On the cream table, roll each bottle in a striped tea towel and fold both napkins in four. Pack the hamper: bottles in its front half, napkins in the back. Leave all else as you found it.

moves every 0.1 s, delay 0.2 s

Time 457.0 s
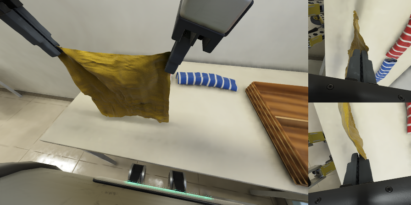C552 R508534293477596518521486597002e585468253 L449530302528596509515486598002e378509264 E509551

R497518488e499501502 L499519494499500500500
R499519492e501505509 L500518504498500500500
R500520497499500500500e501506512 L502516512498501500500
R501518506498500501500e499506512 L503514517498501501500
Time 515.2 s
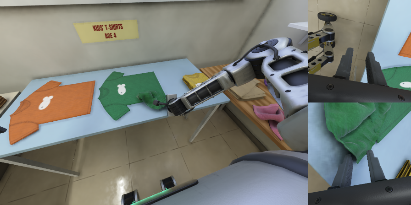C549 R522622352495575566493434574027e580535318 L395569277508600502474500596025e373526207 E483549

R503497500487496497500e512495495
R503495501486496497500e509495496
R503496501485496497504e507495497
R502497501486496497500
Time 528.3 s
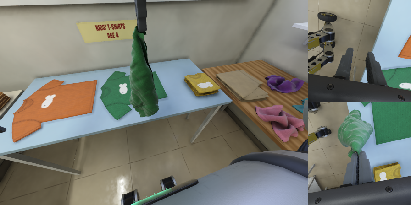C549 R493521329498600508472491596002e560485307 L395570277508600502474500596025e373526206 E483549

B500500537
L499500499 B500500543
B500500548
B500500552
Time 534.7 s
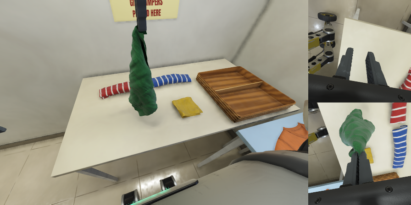C549 R493521329498600508472492596002e561485308 L395570277508600502474500596025e372526209 E483549

B511500497
hold
hold
hold
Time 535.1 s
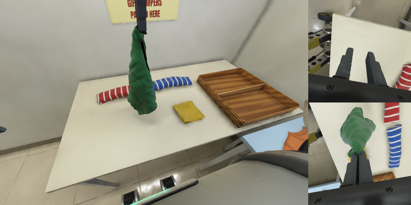C549 R493521329498600508472492596002e561485306 L395570277508600502474500596025e373526207 E483549

hold
hold
hold
hold
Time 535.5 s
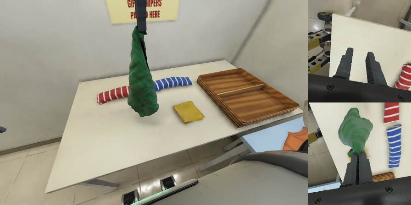C549 R493521329498600508472491596002e561485307 L395570277508600502474500596025e373527207 E483549

hold
hold
E508493
E530477
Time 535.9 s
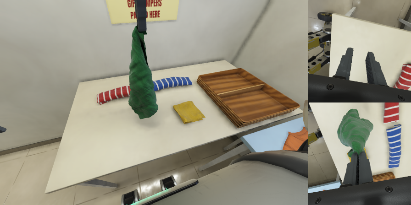C549 R493521329498600508472491596002e561485307 L395570277508600502474500596025e373527207 E483549

E554458
E567449
E557456
hold
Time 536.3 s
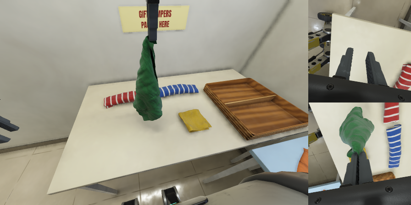C543 R507523328499600509486491599002e571488296 L403572291508600501488500599025e371529224 E491543

hold
hold
hold
hold
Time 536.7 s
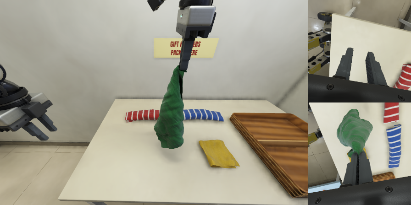C536 R523526325501600509501491600002e581490283 L414575304508600500503500600025e372531244 E500536

hold
hold
hold
hold
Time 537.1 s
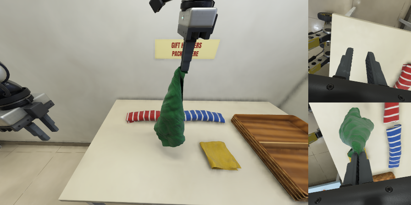C536 R523526325501600509501491600002e581490283 L414575305508600500504500600025e372532244 E500535

hold
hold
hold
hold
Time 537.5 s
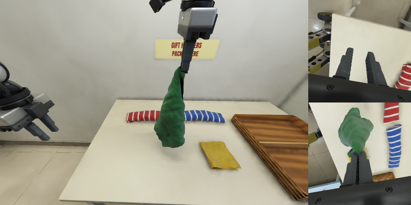C536 R523526325501600509501491600002e581490283 L414575305508600500504500600025e372532244 E500535

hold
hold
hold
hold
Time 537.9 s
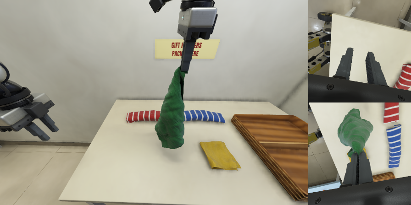C536 R523526325501600509501491600002e581490283 L414575305508600500504500600025e372532244 E500535

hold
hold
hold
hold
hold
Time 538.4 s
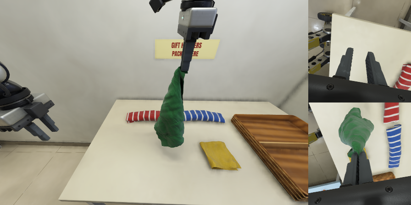C536 R523526325501600509501491600002e581490283 L414575305508600500504500600025e372532244 E500535

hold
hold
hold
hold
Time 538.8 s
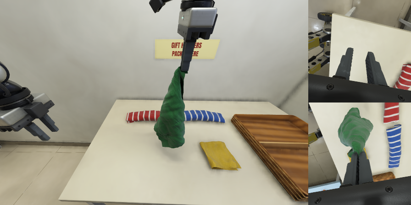C536 R523526325501600509501491600002e581490283 L414575305508600500504500600025e372532244 E500535

R500500500500502500500 L502500501500500499500
R500500500500505500500 L504500502500500497500
R500500500500508501500 L507500503500500496500
R500499499500511501500 L509500504500500494500
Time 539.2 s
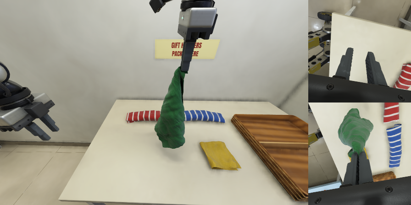C536 R523526325501600509505491600002e581490283 L415575305510599500504500600025e372532244 E500535

R501499499500513501500 L512499506500500492500
R500500499499515501500 L513499507500500491500
R500500500499517501500 L514499507500500491500
R500499500500517501500 L514500507499500491503
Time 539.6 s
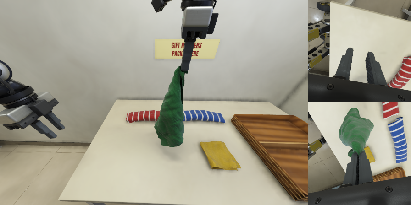C536 R523526325501600508524492597002e581489282 L420574307521598500504500600025e372531246 E500535

R501499499500516501500 L515500507499500491500
R501499499500516501500 L515499507500500491500
R500499500500517501500 L514499507500500491500
R500500500500517501500 L514499506500500491500
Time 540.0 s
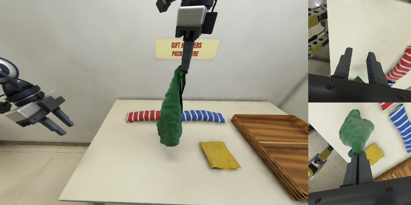C536 R523525325501600507548493587002e581488281 L426574311534594499504500600028e373531248 E500535

R500500499500516501500e499495496 L514499507500500491500
R500499499500516502500 L514499507500500491500
R500499499500517502500 L514499506500500491500
R501500500499517501500 L514499507500500491500
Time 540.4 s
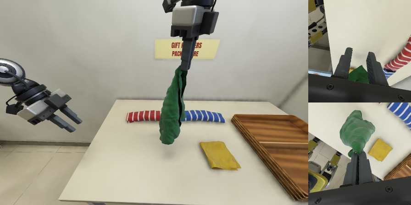C536 R523525324501600507569494572002e580486280 L432574314547588498504500600028e373531251 E500535

R501499500499516501500 L514499507499500491500
R500499500500516501500 L514498507499500491500
R500500499500516501500 L514499506500500490500
R500500499500516501500 L514499506500500490500
